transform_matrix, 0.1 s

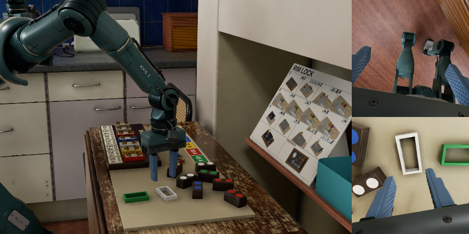R 198 -582 810, 0 0 -100, -92 39 0, 44. L 311 167 1076, 0 0 -100, 0 -100 0, 110. Base. Camera -701 -1288 1294, 77 57 -27, 60 -80 1
right matrix: -0.393 -0.920 0.001 0.198 -0.920 0.393 0.002 -0.582 -0.002 0.000 -1.000 0.810; gripper: 0.044
left matrix: 1.000 0.002 0.000 0.311 0.002 -1.000 -0.002 0.167 0.000 0.002 -1.000 1.076; gripper: 0.110
base: 0.000 0.000 0.000

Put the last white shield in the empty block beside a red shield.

right matrix: -0.450 -0.893 0.001 0.186 -0.893 0.450 0.002 -0.601 -0.002 0.000 -1.000 0.801
